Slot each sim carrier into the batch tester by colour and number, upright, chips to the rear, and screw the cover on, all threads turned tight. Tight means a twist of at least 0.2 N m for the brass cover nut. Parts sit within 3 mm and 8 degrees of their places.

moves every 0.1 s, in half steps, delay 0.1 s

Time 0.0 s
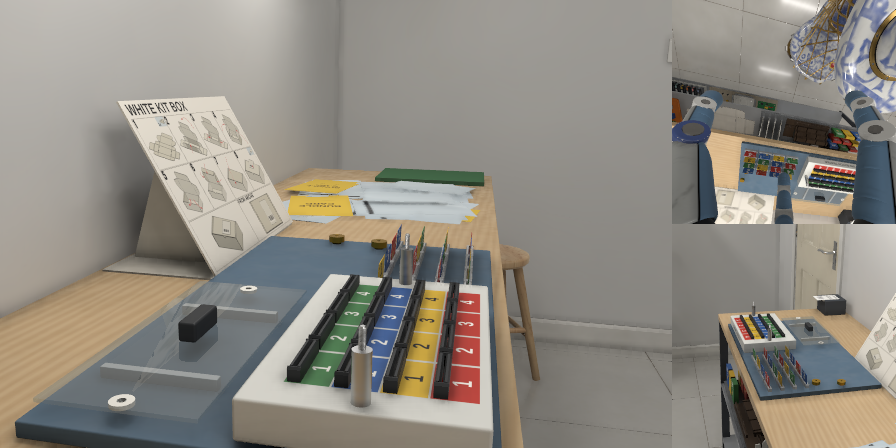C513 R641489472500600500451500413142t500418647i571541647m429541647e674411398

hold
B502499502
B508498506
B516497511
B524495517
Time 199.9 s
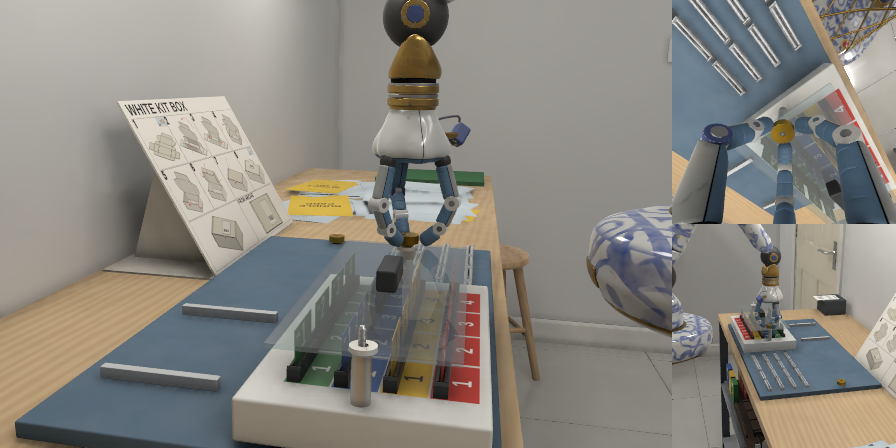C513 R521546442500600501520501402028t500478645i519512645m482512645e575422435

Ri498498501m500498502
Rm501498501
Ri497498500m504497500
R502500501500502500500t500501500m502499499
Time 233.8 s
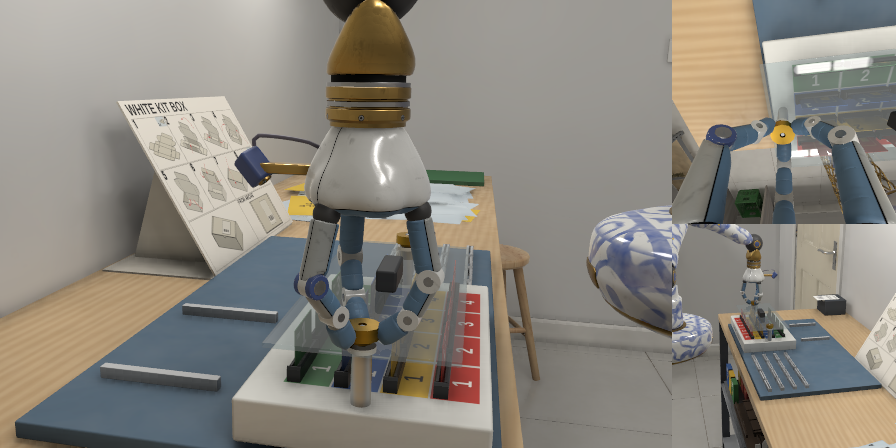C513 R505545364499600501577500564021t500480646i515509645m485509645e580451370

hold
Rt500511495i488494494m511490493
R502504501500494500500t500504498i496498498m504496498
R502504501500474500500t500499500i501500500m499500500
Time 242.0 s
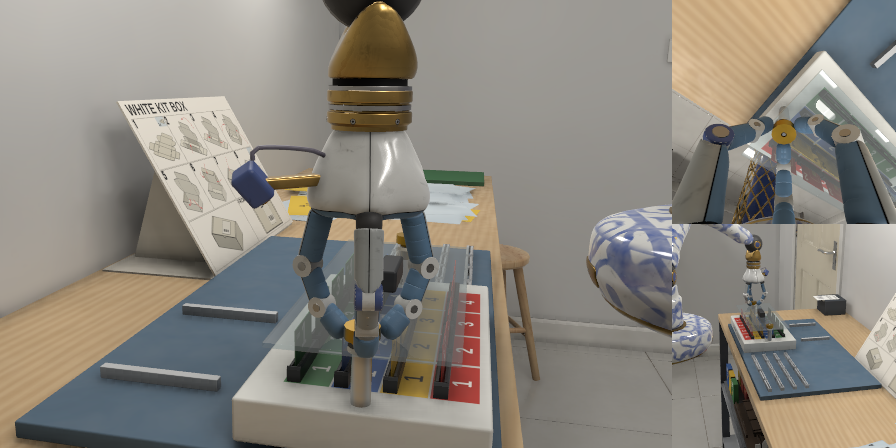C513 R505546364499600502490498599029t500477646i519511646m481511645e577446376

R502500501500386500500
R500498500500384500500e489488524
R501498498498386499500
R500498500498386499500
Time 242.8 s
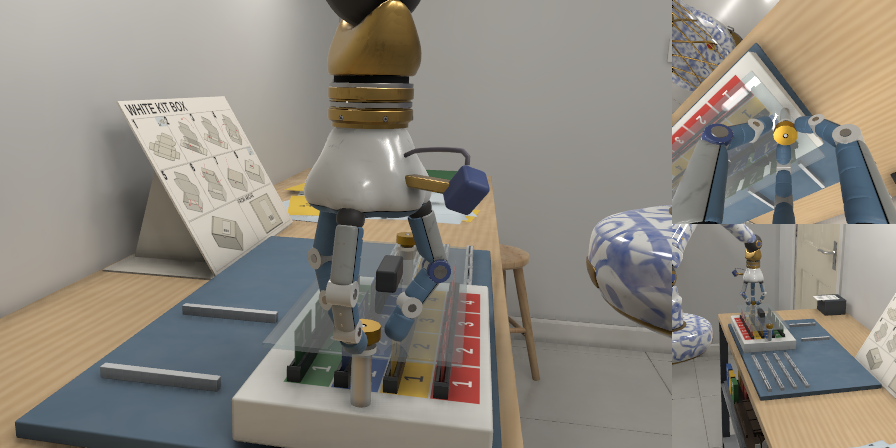C513 R505546364499600501404499472029t500477646i520511646m480511645e570440389

R500498500501386498500
R500498500501386498500m499501501
R499498502498388499500i501500500
R500500500498386499500t500499500i501500500
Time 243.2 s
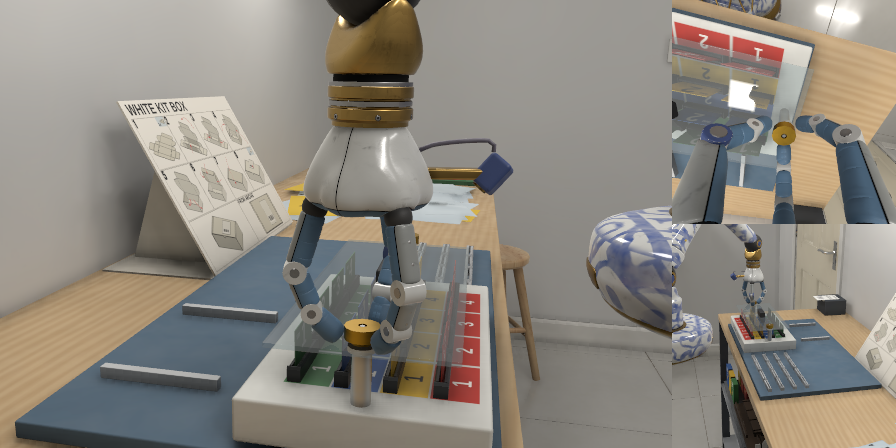C513 R505546364499600502460501408032t500476646i521512646m479512646e567439395

R500500500500386500500
R500498500500386500500e487498521
R500498500500386500500
R500498500500386500500
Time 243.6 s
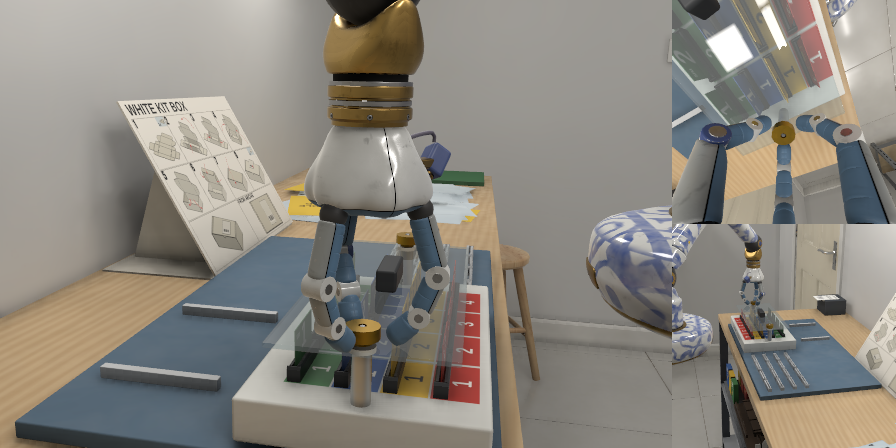C513 R505546364499600501545501411033t500475646i521512646m479512646e563438401

R500498500500386500500
R500500500500390500500
R500500500500410500500
R499500502500436500500
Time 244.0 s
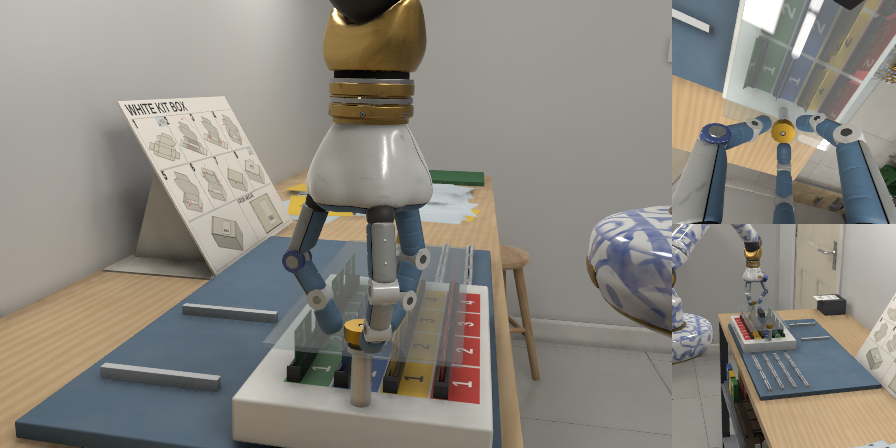C513 R505546364499600501597501477033t500475646i521512646m479512646e560439407

R499500502500466500500
hold
hold
Rt500502500i498499500m502499500
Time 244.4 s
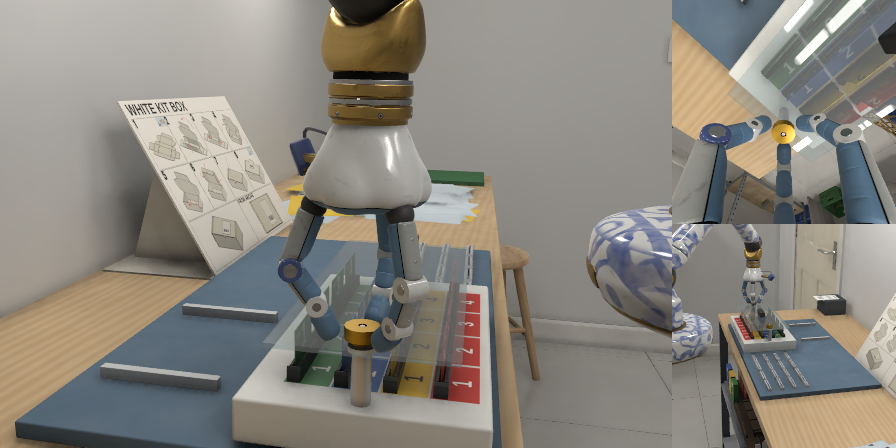C513 R505546364499600501600501507033t500475646i521512646m479512646e558439409

Rt500504500i496498500m504498500
hold
R502500501500504500500t500504500i496498500m504498500
R502500501500524500500t500504500i496498500m503498500
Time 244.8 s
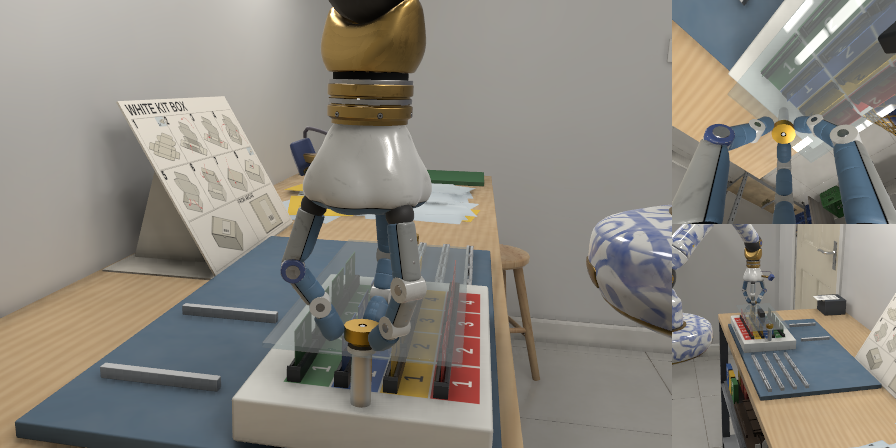C513 R505546364499600501600501507027t500478646i519511646m482511646e558439409

R500500500500550500500t500501500i499500500m501499500
R500502500500580500500t500506498i492496496m508495496e514498475
R500502500500602500500t500511494i485492491m515490491
R500500500500612500500t500515493i482489489m519487488
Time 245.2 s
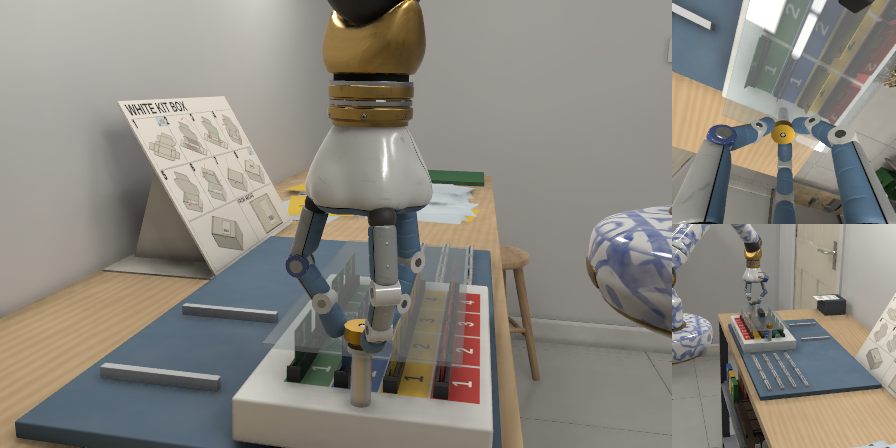C513 R505546364499600501592501460023t500480646i516509646m484511646e560439406

R500500500500614500500t500515493i483490490
R502500501500614500500t500514493m517487489
R501500502500614500500m517486489
R501500502500614500500e518500468
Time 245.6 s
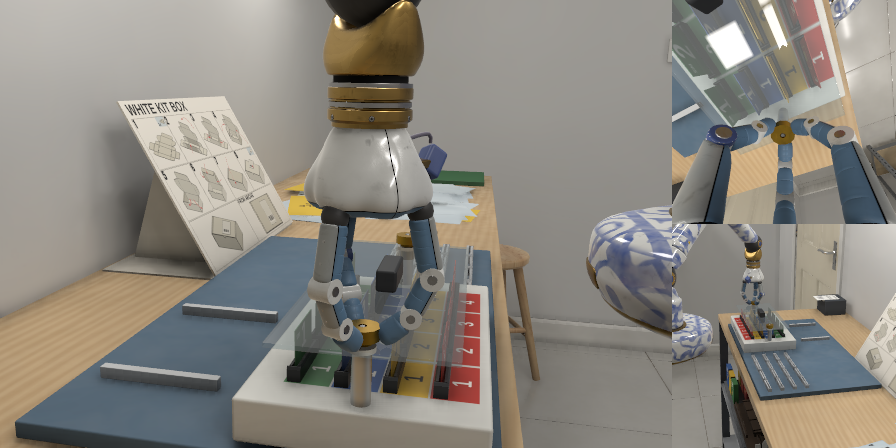C513 R505546364499600501529501404021t500481646i515509645m485511646e563439401

R501500502500616500500
R501500502500614500500
R501502502501614498500
R503502503501614498500
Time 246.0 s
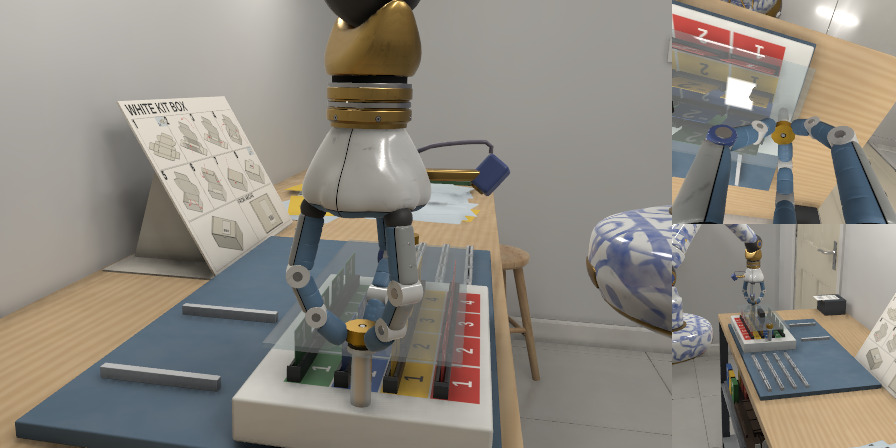C513 R505546364499600501445500417021t500481645i515509645m485511646e567439394

R503502503502614499500
R503502503502614499500
R503502503500614500500m516484489e519510466
R505502504500614500500
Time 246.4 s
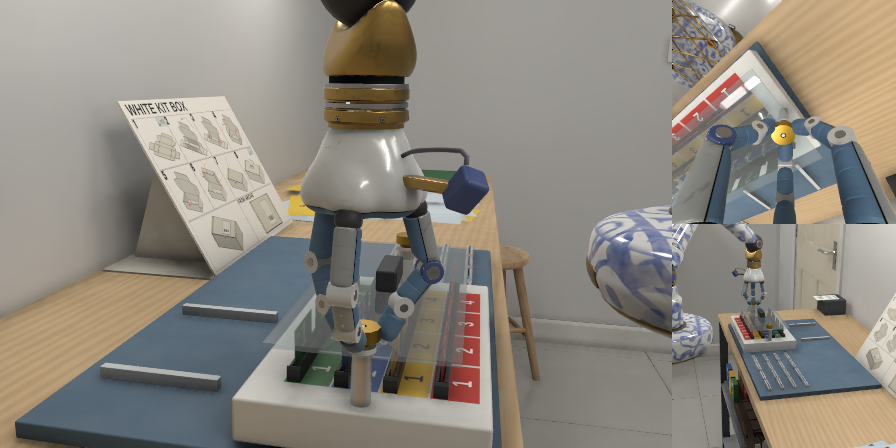C513 R504546364499600501401500489021t500481645i515509645m485511646e570440389

R506504502502616499500
R506504502502616499500
R506504502502614501500
R506504502500614500500
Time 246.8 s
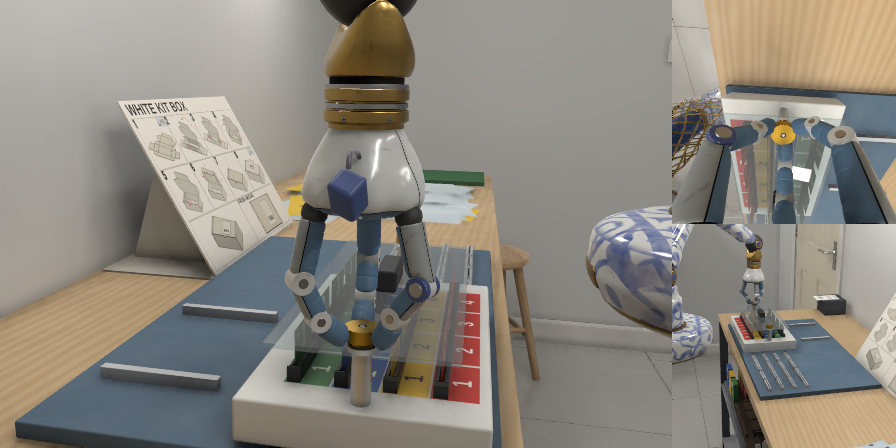C513 R504546364499600501421499562021t500481645i515509645m485510646e574443382

R506504502501614498500
R504506501501614498500e514524467
R504506501502614499500
R504506499502614499500m514485489
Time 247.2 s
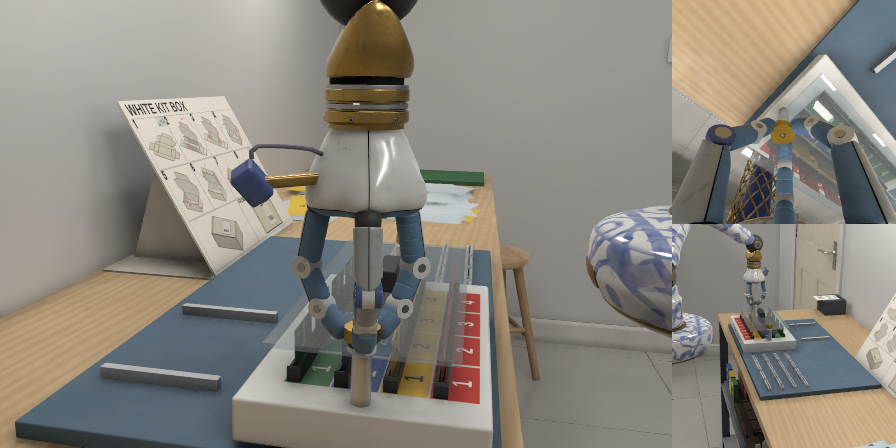C513 R504545364499600501508499600020t500480646i515508645m485509646e577447376

R504506499502612499500
R502506501500590500500
R502506501500564500500
R502506501501534498500t500515493i485491492m515485490
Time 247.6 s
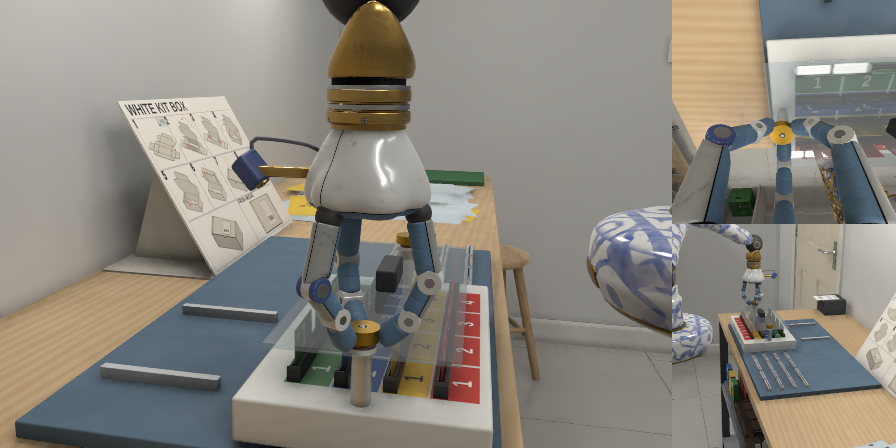C513 R505545364499600500573501568020t500480646i515508645m485509645e579450371

R502506501502512499500
hold
R502506501501498498500
hold
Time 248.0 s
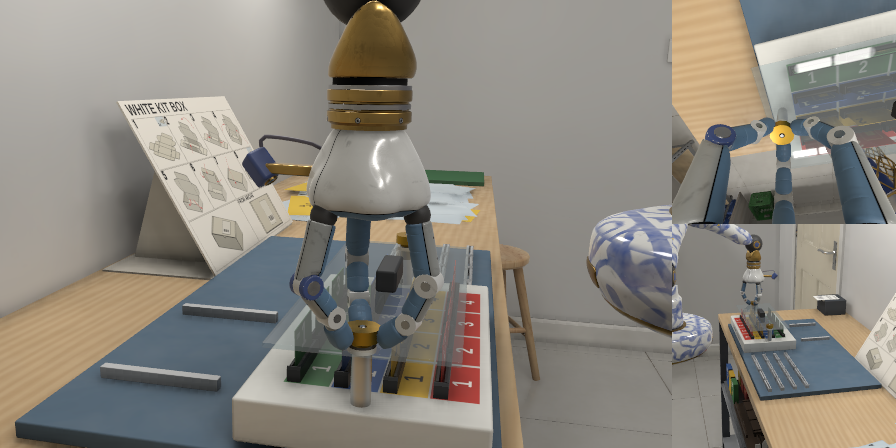C513 R505545364499600501580500560020t500480646i514508645m484508645e580451370

Rt500511495i489493494m512489492
R502504501t500504499i496497499m504496498
R502502501500494500500t500499500i501500500m499500500
R502502499500474500500t500499500i501501500m499501500
R502502499501450498500t500498500i502501500m499501500e496498505
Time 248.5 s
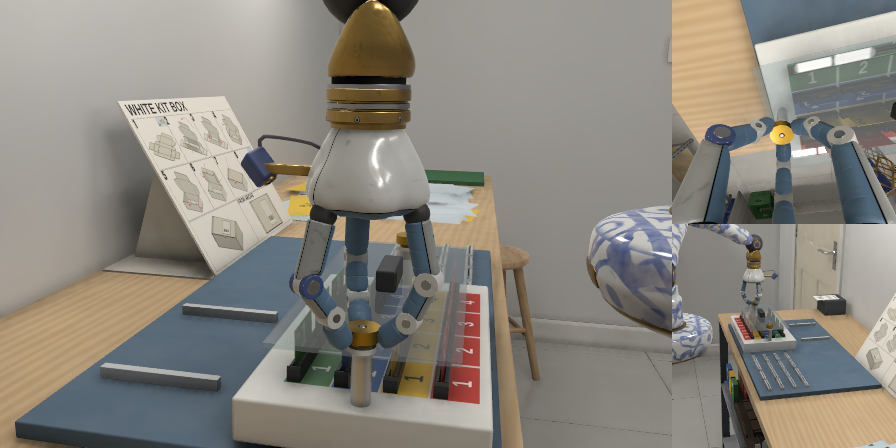C513 R505545364499600501579501561023t500479646i515509646m483509646e580451370

R500502500501422498500t500498500m498501500
R500500500500400500500i502500500
R500500500498390499500t500499499i501499499
R500500500498388499500t500501499
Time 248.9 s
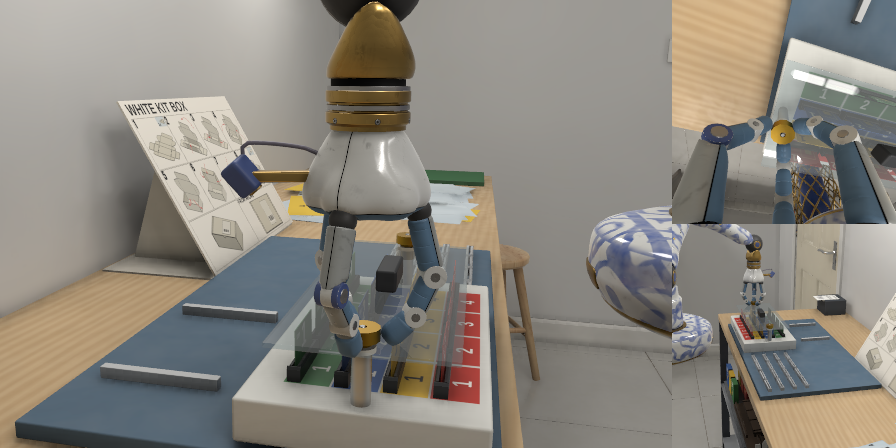C513 R505546364499600502535499594028t500476646i517511646m482510646e578449373

R500498500498388499500
R502498499498390499500e489484522
R501498498498388499500t500501500
R500498500500388500500i499498499
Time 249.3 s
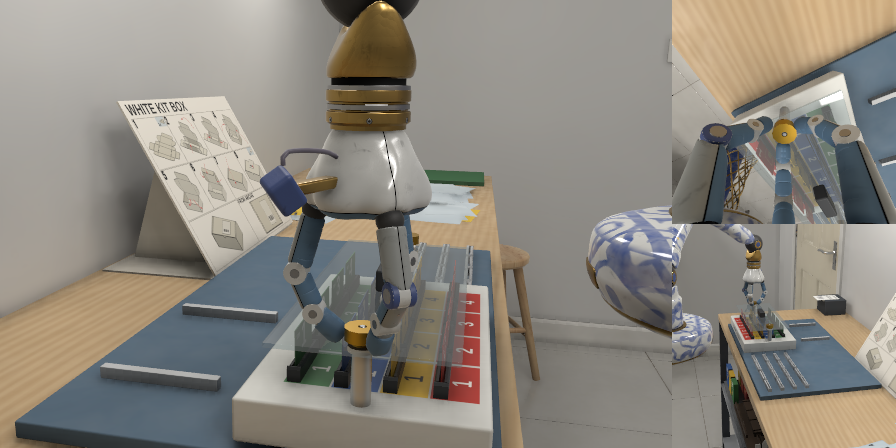C513 R505546364500600501452499588028t500477645i519511645m481510646e575445379

R500498500500390500500
R502498501498390499500i498497499
R500500500498388499500
R500498500498388499500e489492524
